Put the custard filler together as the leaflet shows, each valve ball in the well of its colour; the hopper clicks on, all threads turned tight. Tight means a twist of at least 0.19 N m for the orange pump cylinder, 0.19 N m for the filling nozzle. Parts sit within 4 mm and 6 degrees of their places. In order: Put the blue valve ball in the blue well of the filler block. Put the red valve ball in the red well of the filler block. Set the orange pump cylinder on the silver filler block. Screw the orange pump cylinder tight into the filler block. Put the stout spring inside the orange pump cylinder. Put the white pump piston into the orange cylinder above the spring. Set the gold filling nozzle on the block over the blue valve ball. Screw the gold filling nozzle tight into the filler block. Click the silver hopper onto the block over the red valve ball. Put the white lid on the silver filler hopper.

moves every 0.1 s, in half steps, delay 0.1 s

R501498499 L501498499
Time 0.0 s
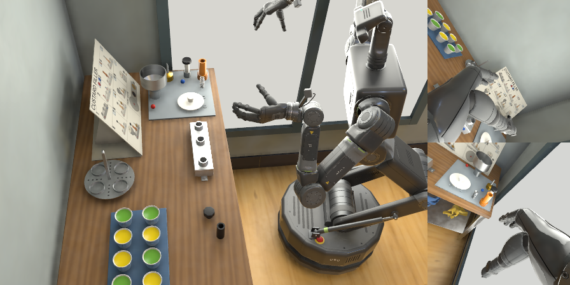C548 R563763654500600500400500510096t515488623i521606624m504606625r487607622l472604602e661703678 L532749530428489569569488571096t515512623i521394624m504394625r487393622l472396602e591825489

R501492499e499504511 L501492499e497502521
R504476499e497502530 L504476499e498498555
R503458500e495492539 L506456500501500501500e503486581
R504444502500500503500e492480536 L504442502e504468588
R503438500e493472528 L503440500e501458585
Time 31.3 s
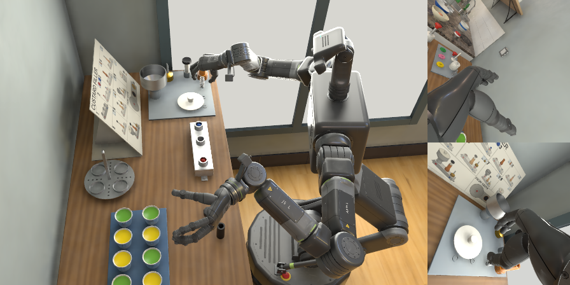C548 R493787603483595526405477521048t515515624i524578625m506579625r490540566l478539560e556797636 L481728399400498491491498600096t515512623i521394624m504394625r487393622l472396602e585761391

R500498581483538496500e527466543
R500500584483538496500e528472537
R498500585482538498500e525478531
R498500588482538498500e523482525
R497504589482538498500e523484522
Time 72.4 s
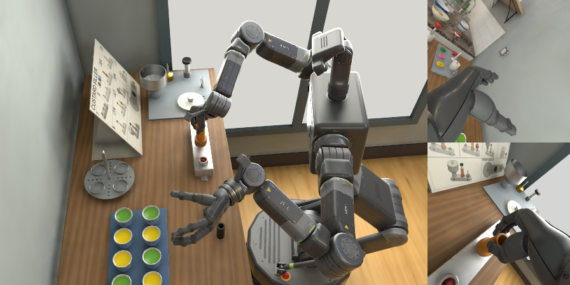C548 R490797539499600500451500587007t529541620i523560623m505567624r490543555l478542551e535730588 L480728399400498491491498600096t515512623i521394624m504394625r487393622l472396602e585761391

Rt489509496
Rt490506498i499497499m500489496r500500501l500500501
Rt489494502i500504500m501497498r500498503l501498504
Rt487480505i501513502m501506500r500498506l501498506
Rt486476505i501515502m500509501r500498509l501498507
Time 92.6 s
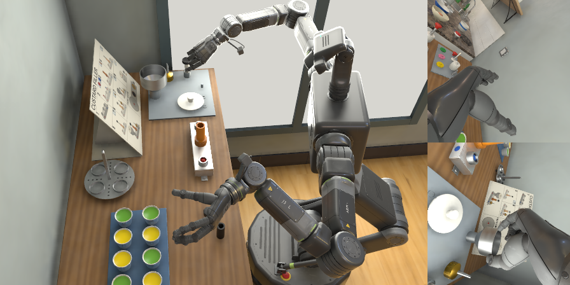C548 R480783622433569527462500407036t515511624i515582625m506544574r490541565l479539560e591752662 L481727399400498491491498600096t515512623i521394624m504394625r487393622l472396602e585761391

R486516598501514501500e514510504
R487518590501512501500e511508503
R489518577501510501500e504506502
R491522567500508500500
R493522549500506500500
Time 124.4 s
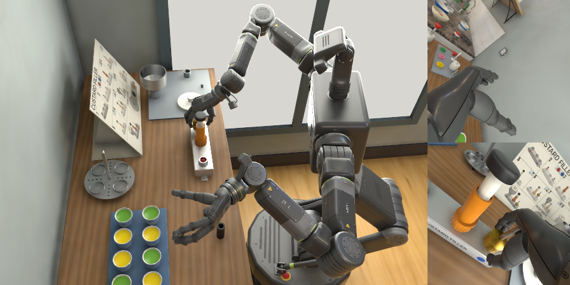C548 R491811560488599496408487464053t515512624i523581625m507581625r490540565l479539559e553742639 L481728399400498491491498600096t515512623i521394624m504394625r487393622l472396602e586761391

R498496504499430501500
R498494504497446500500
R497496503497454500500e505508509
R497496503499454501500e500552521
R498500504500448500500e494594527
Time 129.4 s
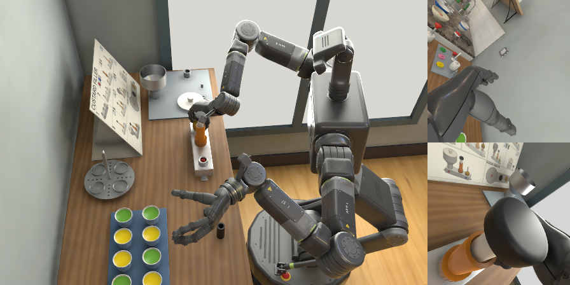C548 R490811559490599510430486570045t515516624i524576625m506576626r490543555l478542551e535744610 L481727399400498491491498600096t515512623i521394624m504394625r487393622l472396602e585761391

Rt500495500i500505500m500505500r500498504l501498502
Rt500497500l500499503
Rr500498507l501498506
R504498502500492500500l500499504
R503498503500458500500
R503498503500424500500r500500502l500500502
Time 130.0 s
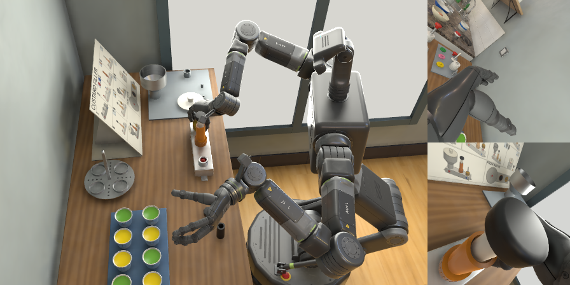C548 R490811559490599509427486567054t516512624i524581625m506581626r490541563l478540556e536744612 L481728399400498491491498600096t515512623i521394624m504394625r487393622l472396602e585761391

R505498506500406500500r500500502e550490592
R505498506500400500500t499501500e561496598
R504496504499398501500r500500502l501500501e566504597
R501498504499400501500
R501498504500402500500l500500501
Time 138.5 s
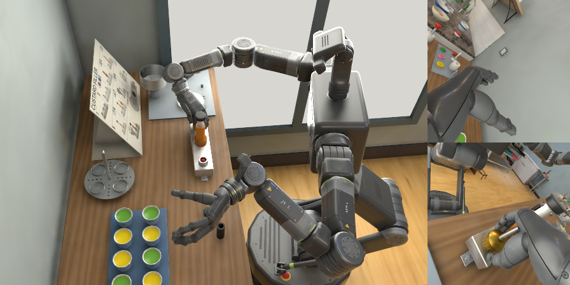C548 R490811560511599490577485438046t515516625i524577626m506578625r490540566l478539560e532766609 L481728399400498491491498600096t515512623i521394624m504394625r487393622l472396602e585761391

R501496501503466500500t500504500i500495500m500495500
R503498506503490503500t499500500i500495500m500495500
R503498503i500499500m500495500
Rt500507499i500497499m500498499l501500499
R500498503503502500500t501515497i499494498m500496498r500500497l501500497
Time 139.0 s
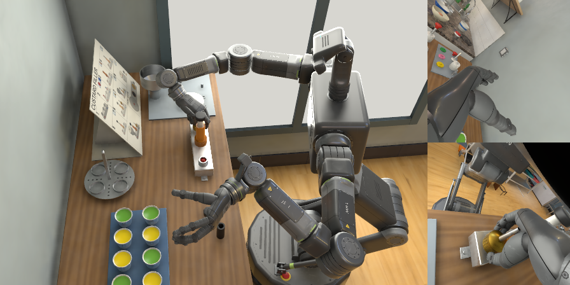C548 R490811559512599492586486450043t515516625i524574626m506574626r490540566l478539560e530766603 L481727399400498491491498600096t515512623i521394624m504394625r487393622l472396602e586761391

R501498504503532500500t502522496i499490498m500493498e509496537
R503498503501568501500t502519496m500492498
R505498506499594501500t502519496i499489498m500491497r500500497l501500497
R505498506497600500500e560504621
R504498504497602500500r500500497e565494611
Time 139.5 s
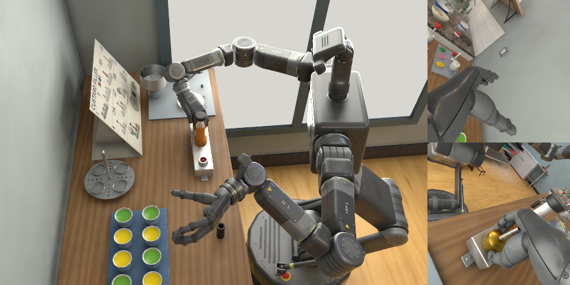C548 R490811560507599488548487414040t514519624i524574625m506574625r490540561l479539555e538767623 L481727399400498491491498600096t515512623i521394624m504394625r487393622l472396602e585761391

R505496503500602500500t504518497m500490498r500500497l500500498
R505498503500602500500
R505498503499602501500r500501497l500500498e568466573
R504498502499588501500
R506498500499574501500e537424526
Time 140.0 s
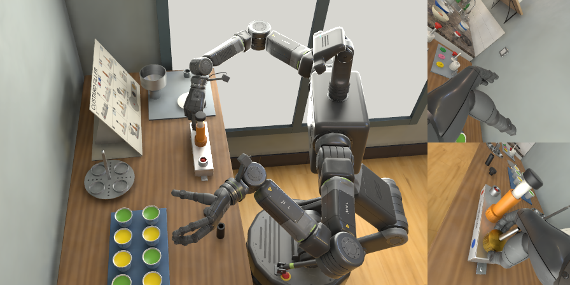C548 R490811560496599488469487406040t515519624i524574625m507574625r491541558l479539553e553760642 L481727399400498491491498600096t515512623i521394624m504394625r487393622l472396602e586761391

R504498499499566501500t503518496r499501499l500501499e521398503
R504498502499560501500e512390484
R504498502499554501500
R506498500500550500500t503519496r500501499l500501499
R506498500500548500500
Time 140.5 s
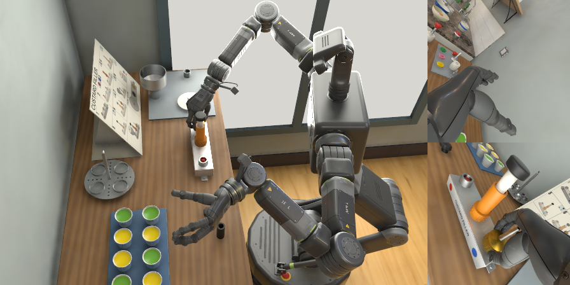C548 R490811560490599491428486432040t515519624i524574625m506574625r490542557l479540552e556739640 L481728399400498491491497600096t515512623i521394624m504394625r487393622l472396602e585761391

R506498500500554500500
R506500500500568500500
R504498499500584500500
R503498497499594501500e448502445
R503498497499598501500
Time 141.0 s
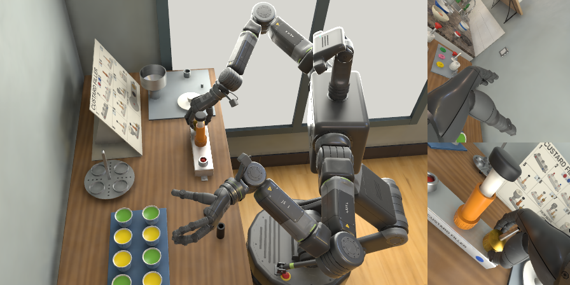C548 R490811560487599497404487477040t515519624i524574625m507574625r490542556l478541551e552741637 L481728399400498491491498600096t515512623i521394624m504394625r487393622l472396602e585761391

R501498499500600500500e434490403
R501498499500602500500
R501498499503602500500
R501498499503592500500t502513498i499492499m499493498r500501500l500501500e451510404
R501498499501560499500t501504500i500498500m500498500r500501500l500501500
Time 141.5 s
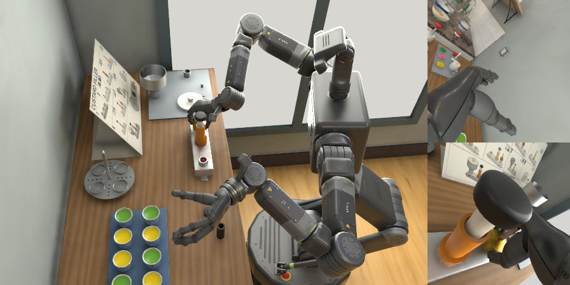C548 R490811560488599508418486556040t515518624i524574625m506574625r490542556l478541551e538740616 L481728399400498491491497600096t515512623i521394624m504394625r487393622l472396602e586761391

Rt500499500i500501500m500501500r500499500l500499500
Ri500502500m501501500r500499500l500499500
R504498502500500500500t501499500i500502500m500502500
Rt501498500i500503500m500503500
R501498501t501495500i500505500m500506500r500500502l501500501
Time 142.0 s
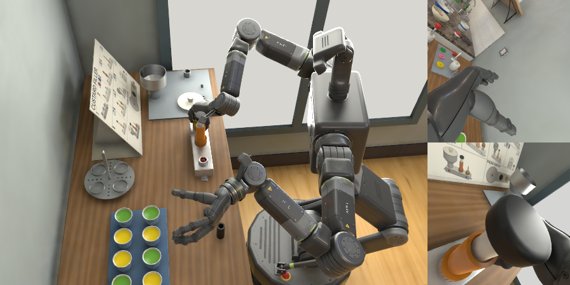C548 R490811559490599510430486570045t515516624i524576626m507576626r490542556l478541551e535741609 L481727399400498491491498600096t515512623i521394624m504394625r487393622l472396602e585761391

Rt500496500l501499503
Rt500498500r500499506
Rr500499504l501499506
R503498503500474500500
R503498503500436500500r500500502e528490558
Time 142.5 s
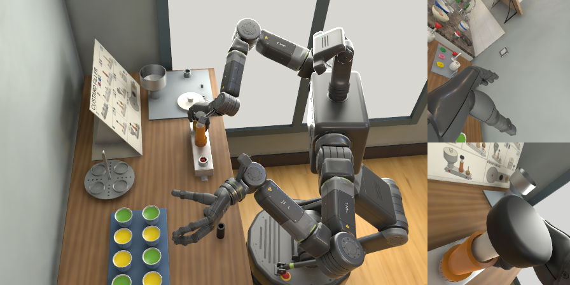C548 R490811559490599510429486569054t515512624i524581625m507581626r490541561l479539556e535741609 L481728399400498491491498600096t515512623i521394624m504394625r487393622l472396602e585761391

R504498504500410500500r500500502l500500502
R505498506500402500500l500500502e556494598
R504498504499400501500r500500502e563504600
R503496503499400501500r500500502
R503498503499400499500e562508578
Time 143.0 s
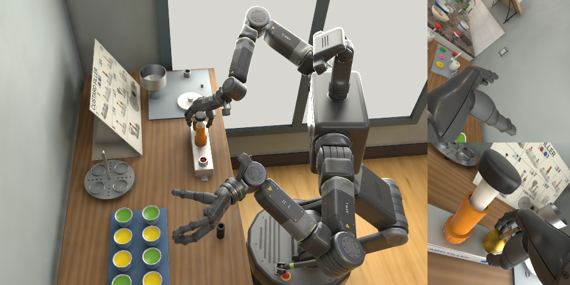C548 R490812560486599499401486493054t515512624i524581625m507581626r490541564l479539560e548741632 L481727399400498491491498600096t515512623i521394624m504394625r487393622l472396602e585761391

R501498504499402499500r500500502e554490554
R501496504499416501500e537468523
R498498504497436503500
R497494503499452501500e510476499
R496498504499458501500e502514509
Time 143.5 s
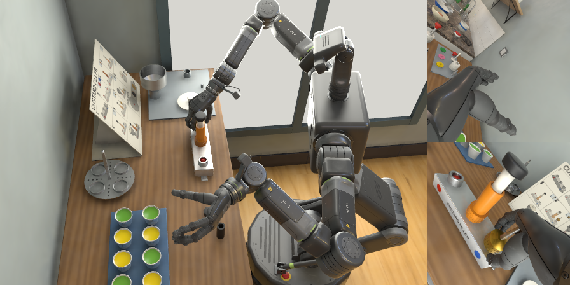C548 R491812560489599492423486437054t515512624i524581625m507581626r490541566l479539560e556736638 L481727399400498491491498600096t515512623i521394624m504394625r487393622l472396602e586761391

R497498503500456500500e499554523
R498500504500450500500e495592531 Le501500501
R501498504500442500500e493606525
R501498504500438500500e483608508
R500498503500426500500
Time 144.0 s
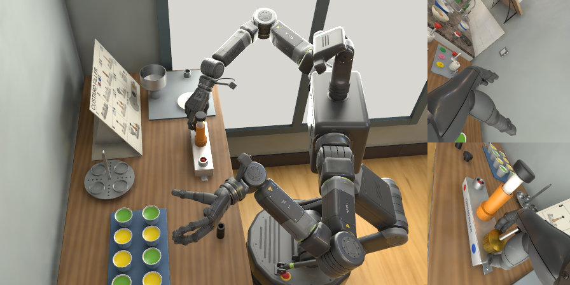C548 R490811560494599488460487409054t515512624i524581625m507581626r490541566l479539560e554755643 L481727399400498491491498600096t515512623i521394624m504394625r487393622l472396602e586761391

R500500500500412500500
R499496499499402501500
R500498500497398500500
R500498500500398500500e429512400
R500498500500400500500t500502500i499498500m500498500
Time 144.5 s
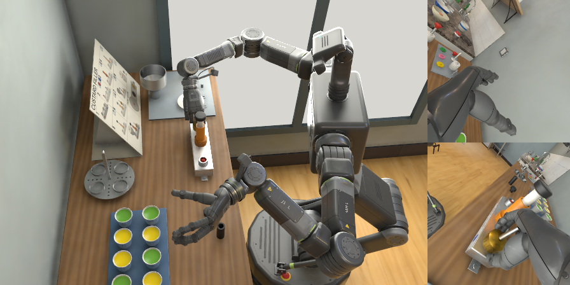C548 R490811560505599486537485408054t515512624i524581625m507581626r490541566l479539560e540767627 L481728399400498491491498600096t515512623i521394624m504394625r487393622l472396602e585761391

R500498500501400501500t500505500i499495500m500494500
R500500500503402500500e448490370
R501498499503430500500t500505500i500495500m500494500
R503496500504464502500t500504500i500495500m500494500
Rt500499500i500495500m500494500
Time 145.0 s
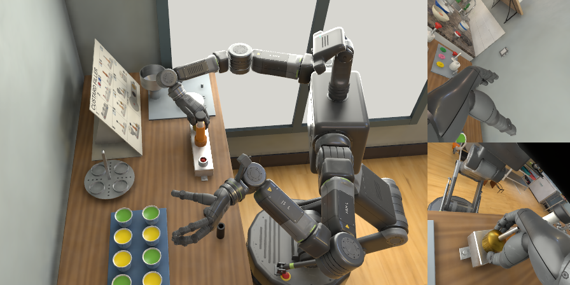C548 R490811559513599492585485449043t516516625i523575626m507574626r490541566l479539560e530766604 L481728398400498491491497600096t515512623i521394624m504394625r487393622l472396602e585761391

Rt500502499i500499499m500498499
Rt500512498i500495499m500495498r500500498l500500498
R501498504500502500500t501522495i499491498m500491496r500500497
R501498504500530500500t502526494i499489498m500488496l501500497
R503498506500564500500t502524495i499489498r499500497
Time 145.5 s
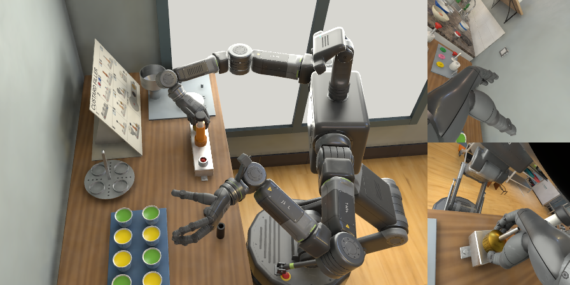C548 R490812559512599492582486445040t515518624i524574625m507573625r491540564l479539558e530766606 L481728399400498491491498600096t515512623i521394624m504394625r487393622l472396602e586761391

R504498504500588500500t502524495i499487498m499487496r499500497l501501497e548504613
R504498504500596500500
R504498504500598500500r500500497l500500498
R504498504499598501500t504524494i498488497m500486496r500501497l500500498e570492602
R504498504499598501500
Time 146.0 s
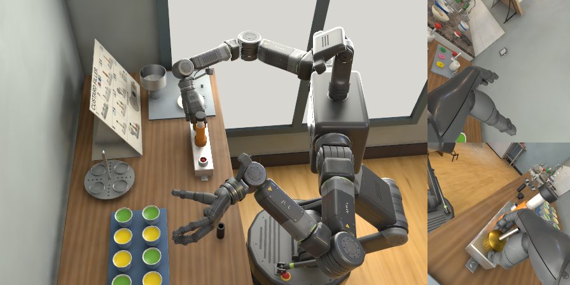C548 R490812560503599487520487403039t514519624i524573626m506573625r490541560l479540554e544766632 L481727399400498491491498600096t515512623i521394624m504394625r487393622l472396602e586761391

R505498503499598501500r500501497l500501498e565466573
R504498502499590501500
R504498502499582501500e538430530
R504498502499574501500i498487497r500501499l500501499e525398507
R504498502499564501500e515388489 Le499500499
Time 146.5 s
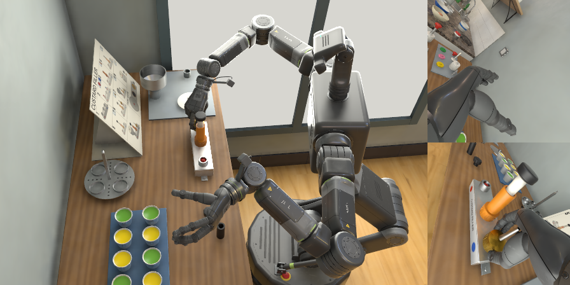C548 R490812560493599489450487415039t515519624i524573625m506573625r490542557l478541552e555752643 L481728399400498491491498600096t515512623i521394624m504394625r487393622l472396602e585761391

R504498502499552501500
R504498502500546500500
R506498500499548499500
R506500500499556499500
R504498502500564500500
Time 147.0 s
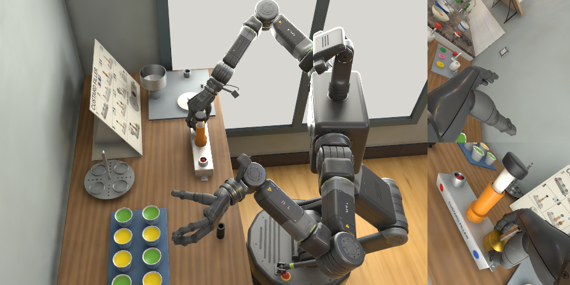C548 R490812560489599492418487444039t515519624i524573625m506573626r490542557l478542552e555739639 L481728399400498491491498600096t515512623i521394624m504394625r487393622l472396602e585761391

R503498500500574500500e469514474
R504498499500588500500
R503498497500596503500e440496427
R501498499501598501500
R501498499501594501500
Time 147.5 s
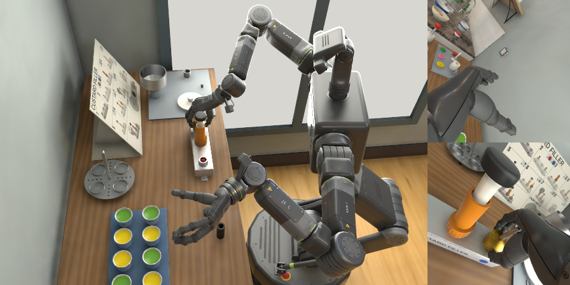C548 R490812559486599501402486511039t513519624i524573625m506573626r490542557l478542552e545740628 L481728399400498491491497600096t515512623i521394624m504394625r487393622l472396602e585761391

R501498501500588500500t507524494r500501499l500500499e448498412
R503498503500578500500
R503498503500570500500t511524495m499486495
R503498500500556500500
R500496497500530500500t513525495
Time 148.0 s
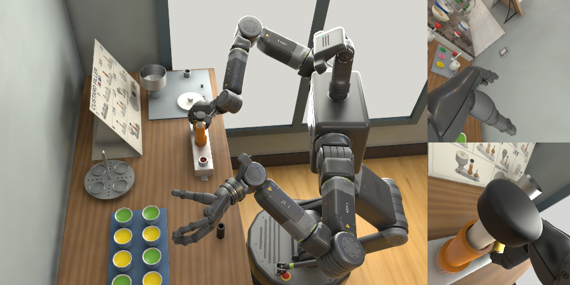C548 R490812560490599509427486567038t509519624i525573625m506571625r490543556l478542551e535742610 L481727399400498491491498600096t515512623i521394624m504394625r487393622l472396602e585761391

Rt515525494i497487497
Rt517525494
Rt518525494
Rt516521496i497489498m499490497
R501496499t507509499i499495499m500496499
Rt499500500i501500500m500501500
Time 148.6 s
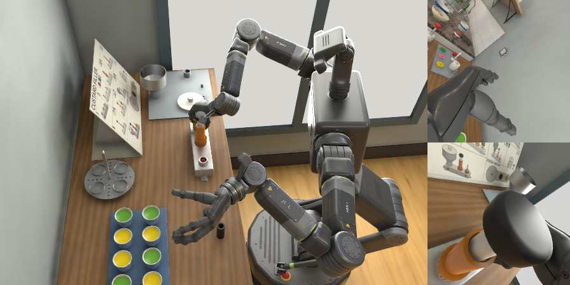C548 R491812560491599510429486570038t509519624i524573625m506571625r490543556l478542551e535742609 L481727399400498491491498600096t515512623i521394624m504394625r487393622l472396602e585761391

R499498499t499499500i501501500m500502500
Rt499498500i500501500m500502500
Rt501498500i500502500m500502500
R501496501t501496500i500504500m500505500
R503480500500500500500t505494500i500506500m500508500r500499502l500499501e502484496
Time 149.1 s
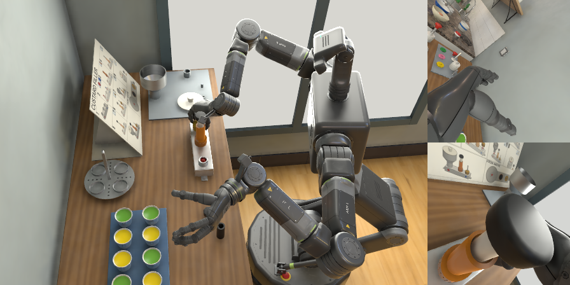C548 R490812560490599510430486570045t508516624i525576625m506575625r490543556l478542551e535742609 L481728399400498491491498600096t515512623i521394624m504394625r487393622l472396602e586761391

R503456500t506496500i499504500m500506500r500498506l501498505e509472498
R499436511507490499500r500498505l501499504e518460511
R498430531513480496500t503500501r500497505l501499506e528456528
R493434552519472494500r500498503
R488446564520470493500t501501500r500499503l500499504
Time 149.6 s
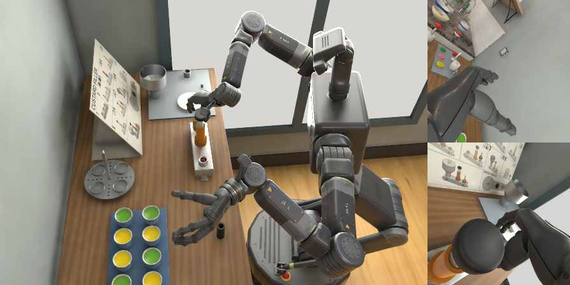C548 R489798565491598516422483561054t514512624i524580625m506581625r490539563l479540557e540733614 L481728399400498491491498600096t515512623i521394624m504394625r487393622l472396602e585761391

R484458569522468494500t501501500l500500502
R479464567522468494500r500500502
R477472564522468494500r500501502
R475476562520468493500e535486539
R471478561522468494500e532490536
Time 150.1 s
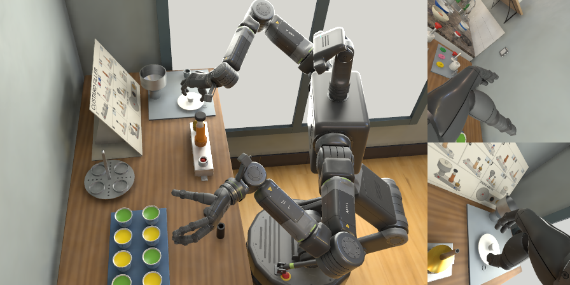C548 R484790581490594531408479534053t515513624i524580625m506581625r490540566l478540559e549729626 L481728399400498491491498600096t515512623i521394624m504394625r487393622l472396602e585761391

R469480558522468494500
R466482558522468494500
R463484555522468494500
R462486553522468494500
R458488552522468494500
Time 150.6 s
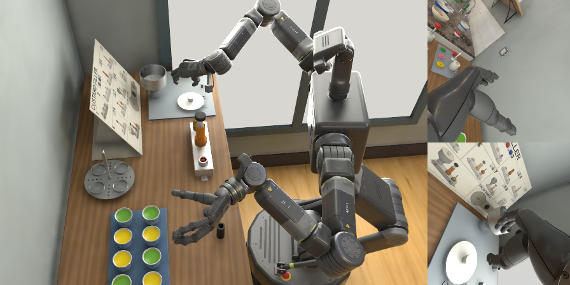C548 R474786595485588545402481503053t515513624i524580625m506581625r490540566l478540559e555730633 L481728399400498491491498600096t515512623i521394624m504394625r487393622l472396602e585761391

R455488549522468494500e513502515
R452490548522468494500e509502510
R448488547520468493500e504506507
R444490545520468493500e500510506
R440492543520468495500e493508498
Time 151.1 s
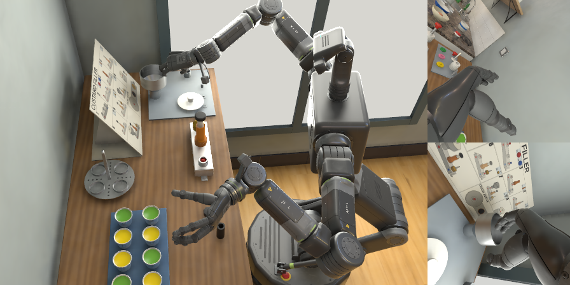C548 R461783607476580555404489474053t515513624i524580625m506581625r490540566l478540559e556731636 L481728399400498491491498600096t515512623i521394624m504394625r487393622l472396602e585761391

R437496540520468495500
R437496535517472495500
R443498527516476497500
R455500519511482498500
R464504514509486498500
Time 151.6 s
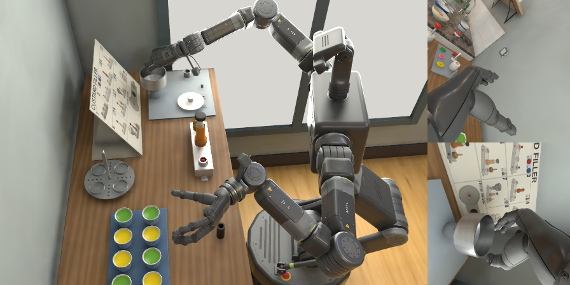C548 R446783614467573560412498453053t515513624i524580625m506581625r490540566l478540559e552734633 L481728399400498491491498600096t515512623i521394624m504394625r487393622l472396602e585761391

R480504507504492499500
hold
hold
hold
hold
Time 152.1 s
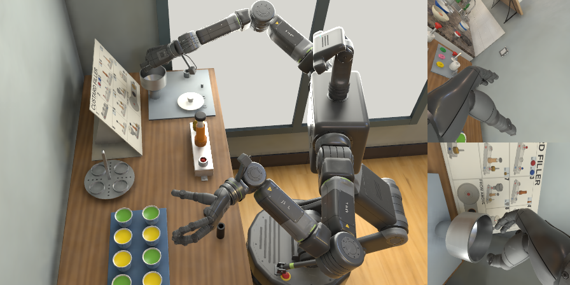C548 R443783615465572560414500450053t515513624i524580625m506581625r490540566l478540559e550735632 L481728399400498491491498600096t515512623i521394624m504394625r487393622l472396602e585761391

hold
Rt500496501i500506500m500502500
Rt500482500i500521497m500513499r499500508l500500503
Rt498466494i498538489m499526496r497517536l500503524
Rt499459484i497537486m498542486r496557548l495530545
Rt500467482i497530484m498537484r496580533l490571533
Rr499575504l491582501
